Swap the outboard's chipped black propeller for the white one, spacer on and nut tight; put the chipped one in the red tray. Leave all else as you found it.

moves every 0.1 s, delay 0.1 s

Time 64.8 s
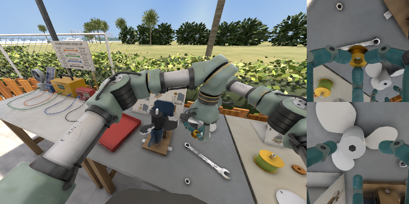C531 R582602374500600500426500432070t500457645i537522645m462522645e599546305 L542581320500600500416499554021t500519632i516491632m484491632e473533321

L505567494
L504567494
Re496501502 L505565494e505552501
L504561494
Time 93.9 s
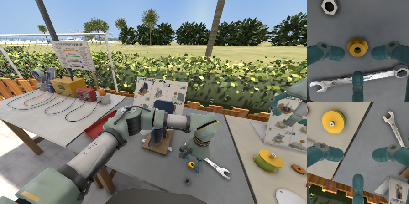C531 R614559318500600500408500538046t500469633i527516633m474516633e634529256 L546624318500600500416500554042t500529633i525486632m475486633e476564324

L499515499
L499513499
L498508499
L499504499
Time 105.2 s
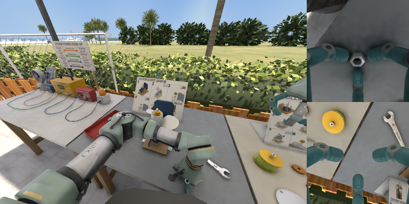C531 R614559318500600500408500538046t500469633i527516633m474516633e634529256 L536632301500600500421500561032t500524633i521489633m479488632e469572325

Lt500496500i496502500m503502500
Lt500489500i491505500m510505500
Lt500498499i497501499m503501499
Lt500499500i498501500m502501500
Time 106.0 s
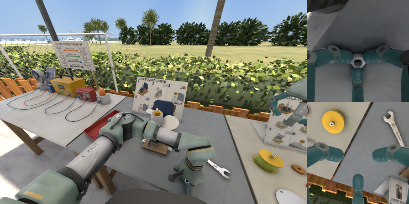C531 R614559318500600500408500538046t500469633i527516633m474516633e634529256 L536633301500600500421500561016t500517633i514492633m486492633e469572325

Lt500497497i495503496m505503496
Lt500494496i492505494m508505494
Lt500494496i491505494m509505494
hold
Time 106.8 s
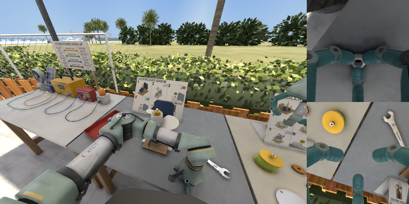C531 R614559318500600500408500538046t500469633i527516633m474516633e634529256 L536632301500600500421500561014t500516632i513493632m487493632e469572325

L499483499
L499481499
L499480499
L499485499
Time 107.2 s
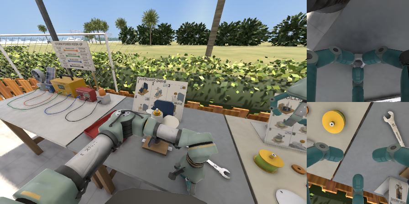C531 R614559318500600500408500538046t500469633i527516633m474516633e634529256 L536627301500600500421500561014t500516632i513493632m487493632e469568325

hold
hold
hold
L498486502500498500500
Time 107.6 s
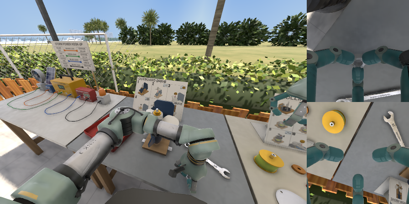C531 R614559318500600500408500538046t500469633i527516633m474516633e634529256 L536624301500600500421500561014t500516632i513493632m487493632e469566326

L496473504500496500500
L494456507500494500500
L493448508500494500500e494468502
L492441509500493500500e493462501
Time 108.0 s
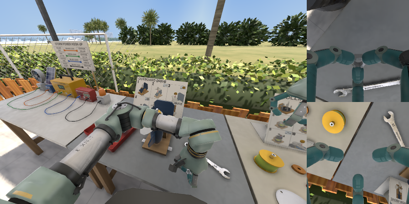C531 R614559318500600500408500538046t500469633i527516633m474516633e634529256 L534614303500600500418500557014t500516632i513493632m487493632e468561326

L492438509500492500500e494460499
L492435510500491500500e494456497
L492435510500491500500e494456495
L490435512500490500500
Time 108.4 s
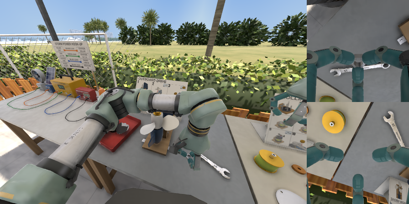C531 R614559318500600500408500538046t500469633i527516633m474516633e634528256 L532592307500600500413500549014t500516632i513493632m487493632e466547326

L488437514500488500500
L484441520500483500500
L479448528500478501500
L472460538500470500500
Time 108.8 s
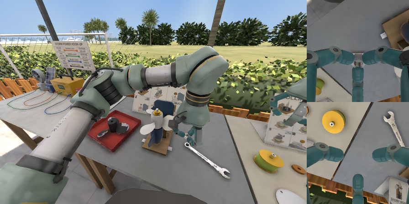C531 R614559318500600500408500538046t500469633i527516633m474516633e634529256 L528571313500600500406500533014t500516632i513493632m487493632e461531324

L467471545500464500500
L464480549500460500500
L463485550500460501500
L464490549501460501500
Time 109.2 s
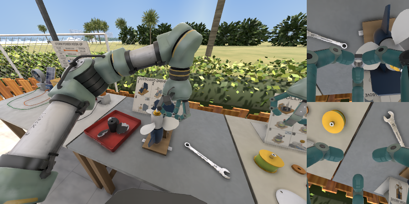C531 R614559318500600500408500538046t500469633i527516633m474516633e634529256 L517561329500600499400500490014t500516632i513493632m487493632e451523322

L466495547501462501500
L471500539501468500500
L478504530501476500500
L486504517501486500500
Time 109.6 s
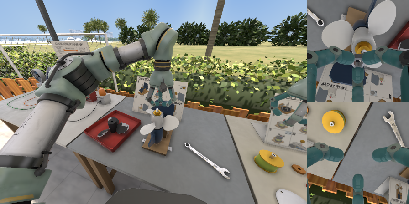C531 R615559318500600500408500538046t500469633i527516633m474516633e634529256 L506559345500600500414500449014t500516632i513493632m487493632e444522322

hold
hold
hold
hold
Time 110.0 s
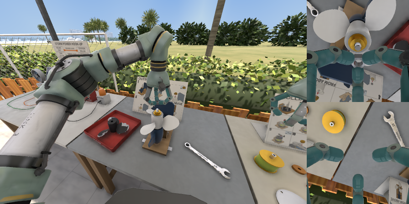C531 R615559318500600500408500538046t500469633i527516633m474516633e634529256 L504560348500600500419500441014t500516632i513493632m487493632e442523322

hold
L499510498
L499519498
L499523498
L499517498
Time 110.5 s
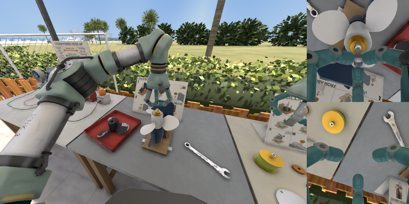C531 R615559318500600500408500538046t500469633i527516633m474516633e634529256 L504563348500600500419500442014t500516632i513493632m487493632e441526324

L499511498
L499508498
L499505499
hold
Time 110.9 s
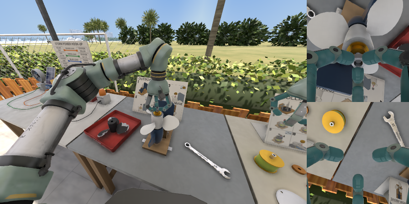C531 R615559318500600500408500538046t500469633i527516633m474516633e634529256 L504569348500600500419500442014t500516632i513493632m487493632e440530325

hold
hold
R486499501 L499500499500524500500e501501500
R471499502 L499500499500548500500
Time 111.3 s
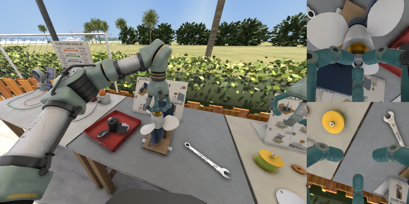C531 R615559318500600500408500539046t500469633i527516633m474516633e634529256 L504569348500600500418500442014t500516632i513493632m487493632e440530325

R455498504 L499500499500566500500
R446498504 L499500499500570500500
R440498505 L499500500500570500500
R436499505 L499500500500570500500
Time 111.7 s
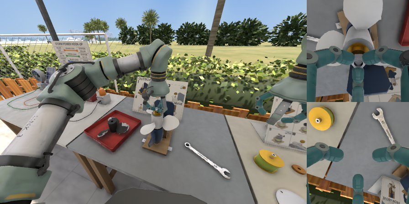C531 R599559319500600500408500539046t500469633i527516633m474516633e632528262 L504569348500600500401500514014t500516632i513493632m487493632e440528324

R437499506 L499500500500570500500
R441499505 L499500500500570500500
R450499504 L499500500500570500500
R459499503 L499500500500570500500
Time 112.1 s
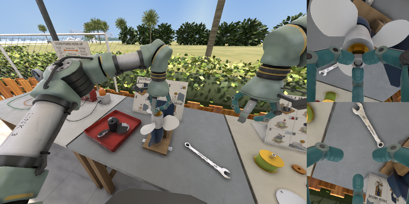C531 R578559322500600500408500539046t500469633i527516633m474516633e625528275 L504569348500600500446500584014t500516631i513493632m487493632e440523323

R475499501 L499500500500570499500e501496499
R488498500 L500500500500570499500
L500500500500570499500
L500500500501570500500
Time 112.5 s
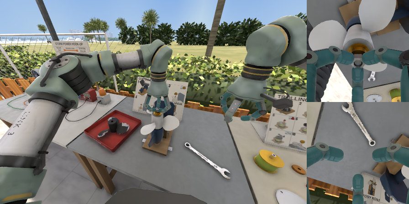C531 R570559322500600500408500539046t500469633i527516633m474516633e620528281 L504570348500600500528500596014t500515631i513493632m487492632e440521322

L500500500501570500500
L500500500500570500500
L500500500500571500500t500496498i492506494
L500500500500571500500
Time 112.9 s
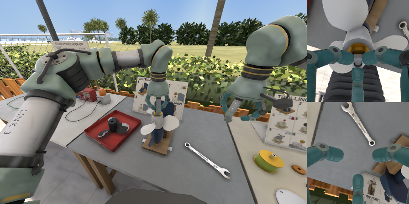C531 R570559322500600500408500538046t500469633i527516633m474516633e620528282 L504570348500600500591500542014t500515631i513492632m487492632e440518320

L500500499500570499500
L500500499500570499500
L500500499500570500500
R499499499 L500500499501570500500
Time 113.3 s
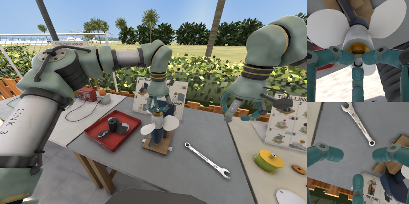C531 R570559322500600500408500538046t500469633i527516633m474516633e620528281 L504570348500600500591500459014t500515632i513493632m487492632e440516319

L500500499500570500500
L500500499500570500500e502502501
L500500499500570500500
L500500499500566500500t500496498i494504496m506503496
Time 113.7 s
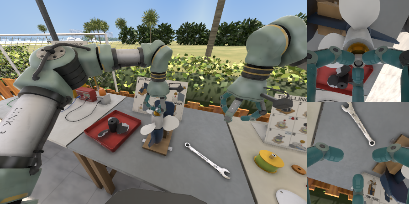C531 R570559322500600500408500539046t500469633i527516633m474516633e620528281 L504570348500600500528500404014t500516632i512493631m487493632e440515319

L500499499500547500500t500499500i498501499m502501499
L499498499500520500500t500501500i501500500m499500500
L499498499500484500500t500502500i502499500m498499500
L499498499500455500500t500503500i503498500m498498500
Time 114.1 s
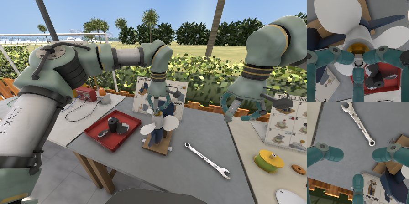C531 R570559322500600500408500538046t500469633i527516633m474516633e620528281 L504570348500600500480500402016t500517632i513493632m485493632e440515318

L499499499500438500500t500504500i504498500m497497500
L499499498500433500500i503498500
L499499498500432500500m498499500
L499499499500431500500
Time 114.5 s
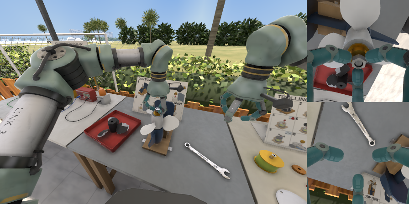C531 R570559322500600500408500538046t500469633i527516633m474516633e620528281 L504570348500600500549500413024t500521632i517491632m483490632e440515318

L499499499500431500500i501499500m499500500
L498498499500431500500
L498498499501432500500m499499500e500508504
L498499499501432500500i501499501
